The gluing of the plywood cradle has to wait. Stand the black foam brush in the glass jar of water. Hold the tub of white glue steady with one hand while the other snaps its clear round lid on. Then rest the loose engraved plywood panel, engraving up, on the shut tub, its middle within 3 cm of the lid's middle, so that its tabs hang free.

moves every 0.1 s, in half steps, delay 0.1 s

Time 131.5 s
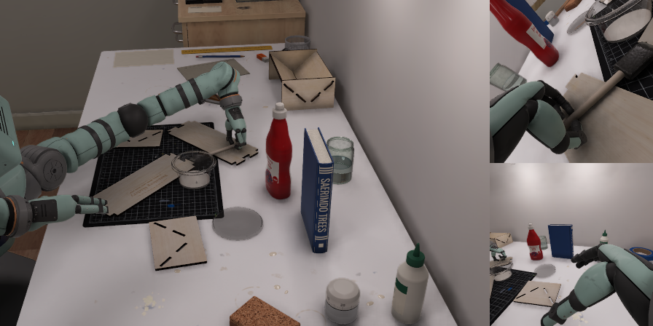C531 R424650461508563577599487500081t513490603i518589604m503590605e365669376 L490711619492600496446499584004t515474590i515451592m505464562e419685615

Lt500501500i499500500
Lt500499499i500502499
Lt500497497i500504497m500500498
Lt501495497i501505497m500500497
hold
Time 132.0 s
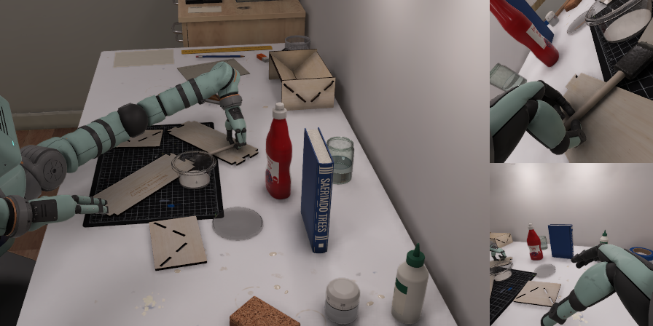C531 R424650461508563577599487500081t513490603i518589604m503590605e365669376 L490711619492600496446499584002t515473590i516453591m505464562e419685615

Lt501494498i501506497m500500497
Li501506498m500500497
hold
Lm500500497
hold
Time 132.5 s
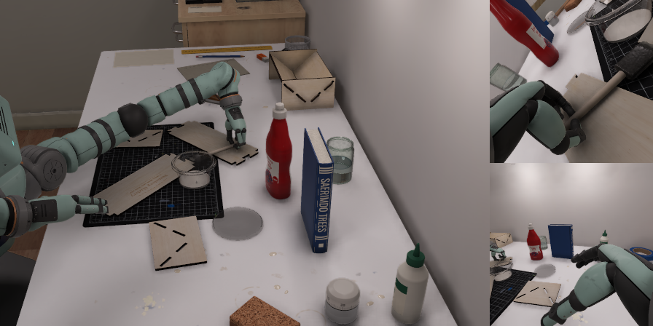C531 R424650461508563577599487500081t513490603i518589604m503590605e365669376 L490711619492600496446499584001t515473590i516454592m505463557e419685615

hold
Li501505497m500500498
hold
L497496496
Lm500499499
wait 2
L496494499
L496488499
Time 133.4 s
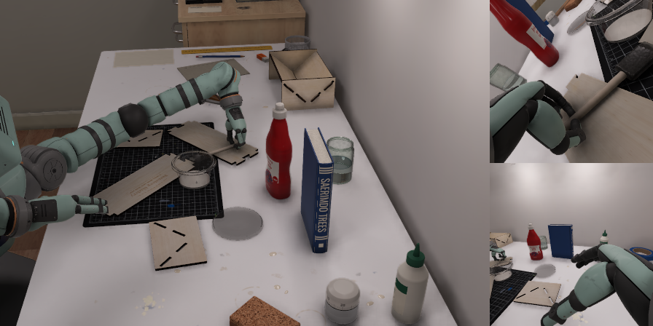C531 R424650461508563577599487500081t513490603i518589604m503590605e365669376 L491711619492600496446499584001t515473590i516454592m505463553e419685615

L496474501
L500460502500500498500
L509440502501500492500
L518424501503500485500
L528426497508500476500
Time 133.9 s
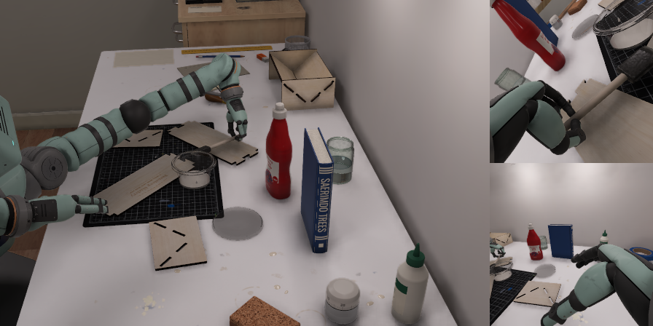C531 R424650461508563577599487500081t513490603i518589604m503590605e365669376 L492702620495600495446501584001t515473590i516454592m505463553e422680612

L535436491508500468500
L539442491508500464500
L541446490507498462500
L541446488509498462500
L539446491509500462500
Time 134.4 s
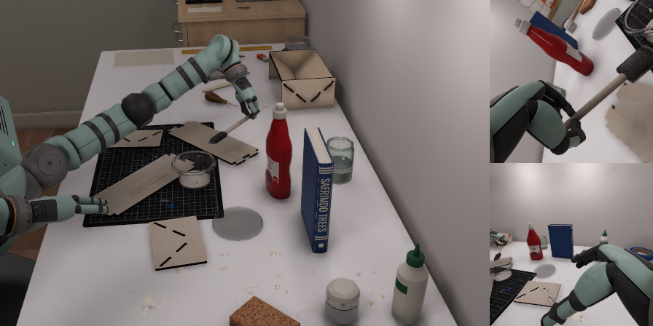C531 R424650461508563577599487500081t513490603i518589604m503590605e365669376 L504685618523597502447511584001t515473590i516454592m505463553e425674609

L539446491509500462500
L541446488509498462500
L541448490508500464500
L539450491508500464500
L529458493507498470500
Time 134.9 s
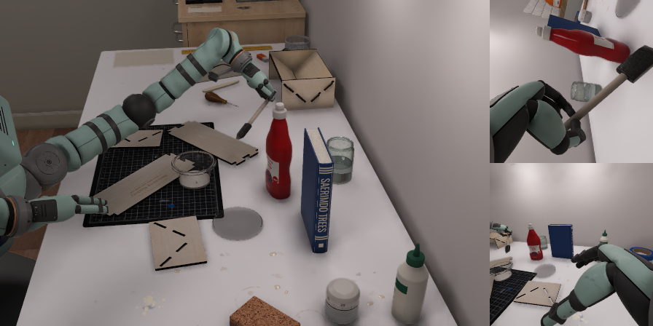C531 R424650461508563577599487500081t513490603i518589604m503590605e365669376 L517671616555583510453521586001t515473590i516454592m505463553e427674607

L517470495505500481500
L507484497502500489500
hold
L496496499
hold
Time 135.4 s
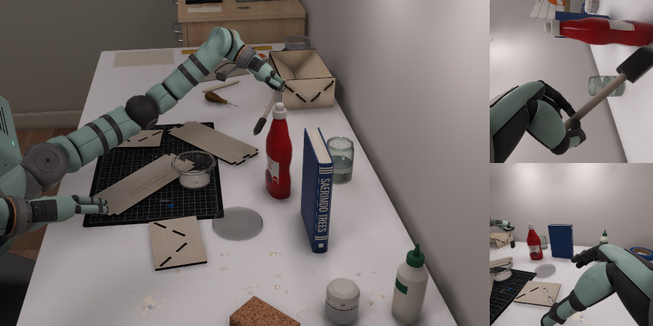C531 R424650461508563577599487500081t513490603i518589604m503590605e365669376 L523665615567573513456525586001t515473590i516454592m505463553e428674606

hold
Le495492505
Re502502502 L495496497e484480511
Le484476511
Lt500494498i501506496m500500499e485474509
Le489476506
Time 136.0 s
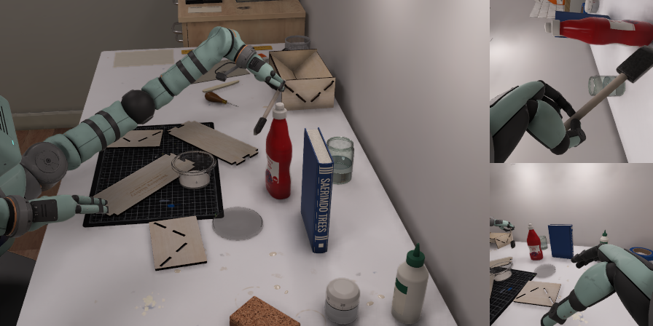C531 R424650461508563577599487500081t513490603i518589604m503590605e364669376 L523664615567573513456525586001t515473590i516454592m505463553e425671608

L496500499e493480503
Le494484501
Le498484500
hold
hold
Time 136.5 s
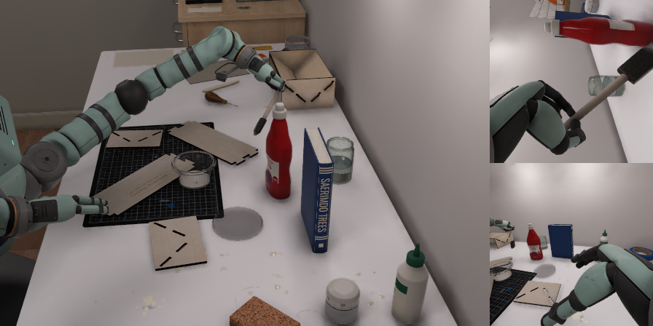C531 R424650461508563577599487500081t513490603i518589604m503590605e365669376 L523665615567573513456525586001t515472590i516455592m506463552e421665610

hold
hold
hold
L500496498500494498500
L506494497499486494500
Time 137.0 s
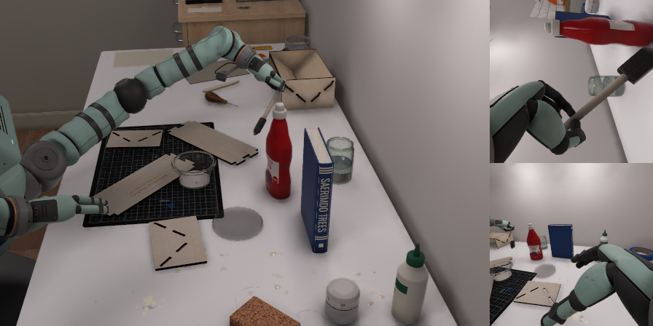C531 R424650461508563577599487500081t513490603i518589604m503590605e365669376 L523665615567573513456525586001t515472590i516455592m506463552e421664610

L513494494499476492500
L519494492498468490500
L521494492500466490500
L521492492500466488500
L521492492498466488500
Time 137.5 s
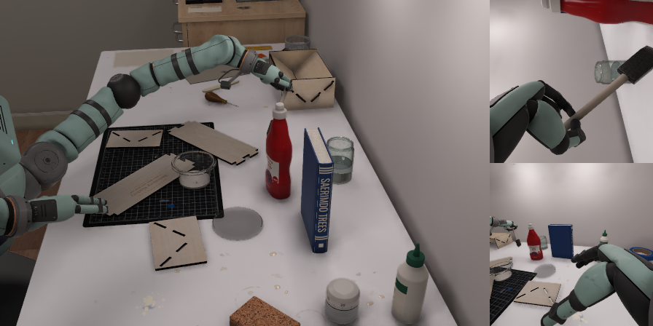C531 R424650461508563577599487500081t513490603i518589604m503590605e365669376 L528664614567568529438529573001t515472590i516455592m506463552e417662612

L523490492498468488500
L525488493499468484500
L528484495500470480500
L530476498500474476500
L531470500499478472500
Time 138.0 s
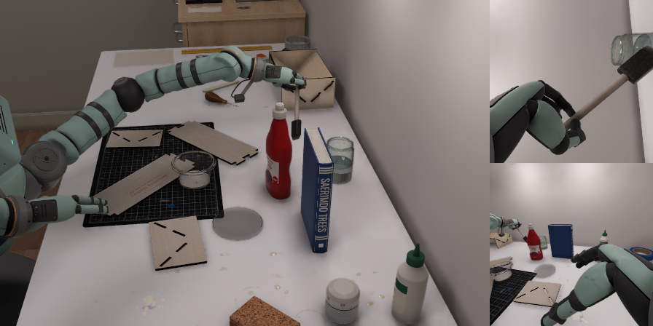C531 R424650461508563577599487500081t513490603i518589604m503590605e365669376 L536662613564560548424540551001t515472590i516455592m506463552e420664611

L531464504500486467500
L529460505503492463500e533522480
L527458505505498462500
L527460503506504464500
L526464497510510468500
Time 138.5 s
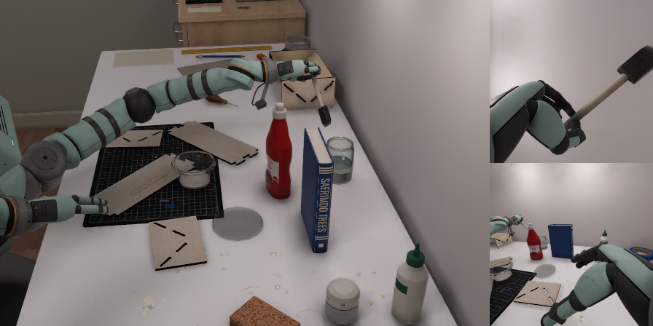C531 R424650461508563577599487500081t513490603i518589604m503590605e365669376 L545652614574539555435562543001t515472590i516454592m506463552e427670606

L524470489515514473500
L520478478521520480500
L514486467524522487500
L505492462526522495500
L501500461527524501500
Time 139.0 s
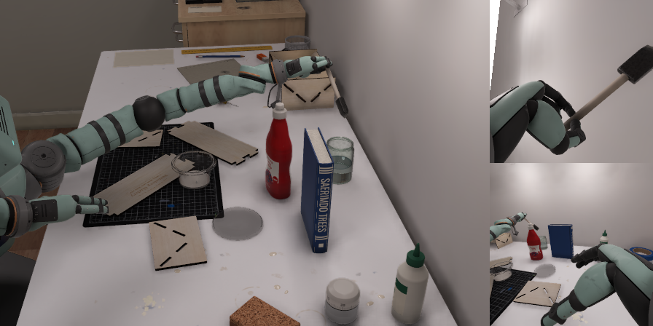C531 R424650461508563577599487500081t513490603i518589604m503590605e365669376 L553646609588514546457566561001t515472590i516454592m506463552e433672600

L499504462527524505500
L499504462525522505500
L499506460525522505500
L501506459526524507500
L500504467521520506500
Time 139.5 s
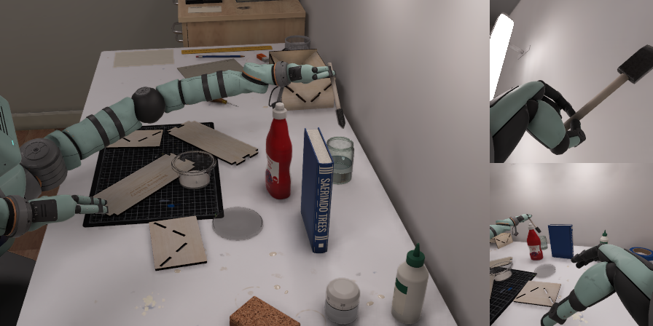C531 R424650461508563577599487500081t513490603i518589604m503590605e365669376 L555647598596507529471547584001t515472590i516455592m506463552e435665597

L498500476515512503500
hold
hold
L494496499500500500500
hold
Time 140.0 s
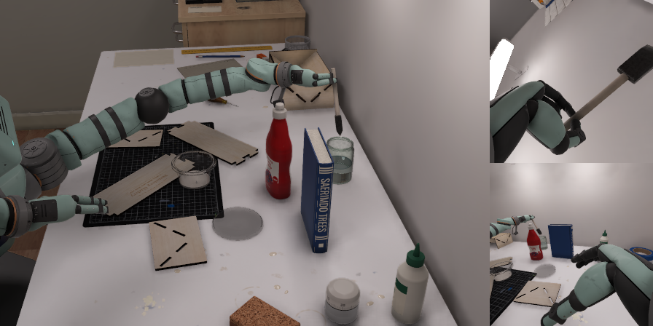C531 R424650461508563577599487500081t513490603i518589604m503590605e365669376 L556648593598508520479536591001t515472590i516455592m506463552e437663592

L495498497
L497508494500502500500
L499522494500502502500
L501534494500502502500
L501544492498502502500
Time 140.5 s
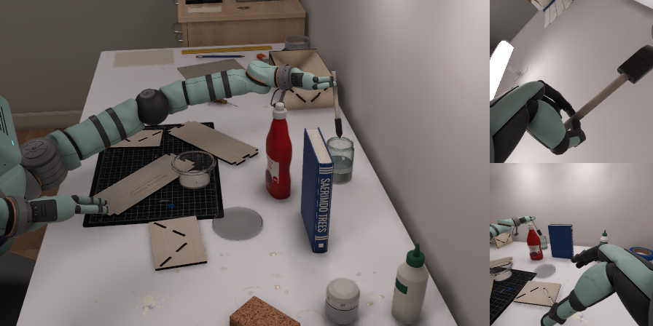C531 R424650461508563577599487500081t513490603i518589604m503590605e365669376 L556651592598508519480535591001t515472590i516455592m506463552e438664592

L500548490498502502500
L502548491500504502500
L502546491500504502500
L502544489500502502500
L500538490500502502500
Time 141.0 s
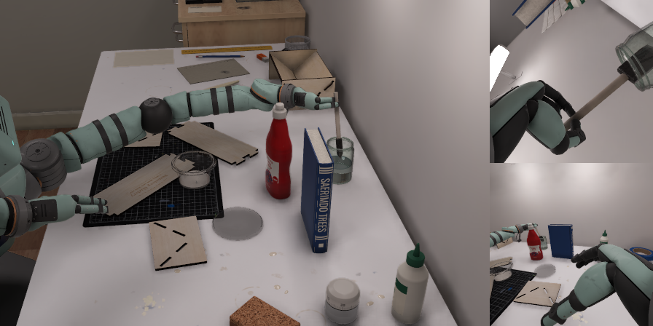C531 R424650461508563577599487500081t513490603i518589604m503590605e365669376 L558665591598511516481536592001t515472590i516455592m506463552e439671592

L497528494500502502500t501496499i501505497
L495512497t500499500i500502499
L495500497t500501500i500499500
Lt500501500i500498500
Lt500502500i500498500
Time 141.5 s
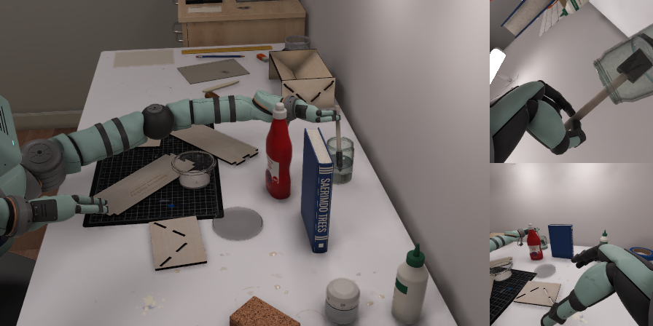C531 R424650461508563577599487500081t513490603i518589604m503590605e365669376 L559672590598512515482535592002t515473591i516454592m506463552e440674592

Lt500503500i500497500
Lt500506500i499493500m500500502
Lt499510501i498487500m500500505
Lt499510500i498486500m500502506
Lt499506500m500501506
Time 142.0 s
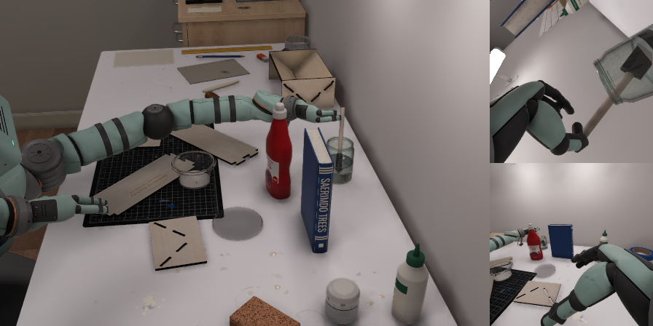C531 R424650461508563577599487500081t513490603i518589604m503590605e365669376 L559672590598512515482535592012t514480591i515446592m506463554e440674592

Lm500500505
hold
Lm500500502
hold
Lm500500501
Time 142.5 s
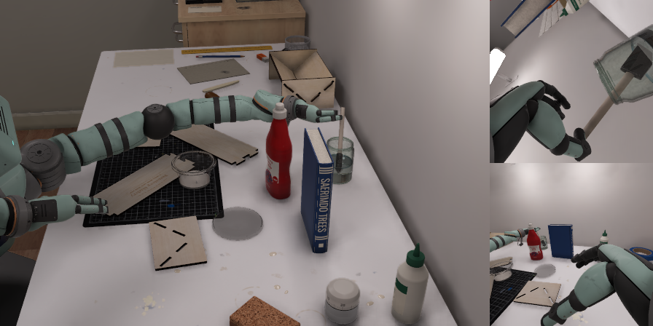C531 R424650461508563577599487500081t513490603i518589604m503590605e365669376 L559672590598512515482535592023t514485591i513436592m506463561e440674592

hold
hold
hold
hold
hold
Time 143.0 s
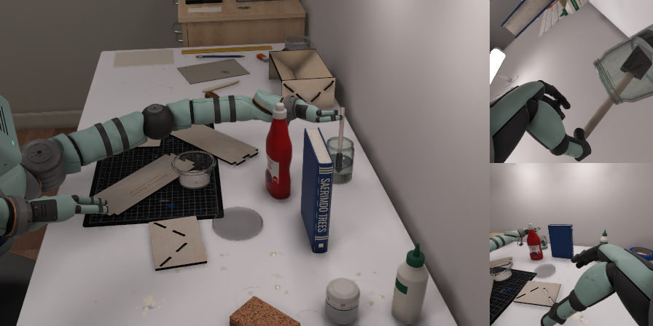C531 R424650461508563577599487500081t513490603i518589604m503590605e365669376 L559672590598512515482535592023t514485591i513436592m505463562e440674592

L484488501t499503500i500496500
L472480503498500502500
L455480510494500509500
L444486515489500516500
L442502517484498523500t500501500
